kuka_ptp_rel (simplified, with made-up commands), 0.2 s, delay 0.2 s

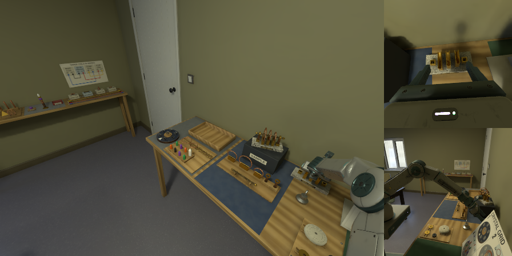R joints 2 51 11 79 107 -18 77, 824 23 105, 69 -13 -71, -18 -98 1, 90. Torso joints 515. Base. Camera -7 206 728, 67 53 -53, 62 -78 0

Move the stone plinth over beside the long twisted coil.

PTP_REL {A1 1.50, A2 3.54, A3 2.44, A4 -4.29, A5 1.46, A6 -0.64, A7 -3.80}
GRIP(85.8)
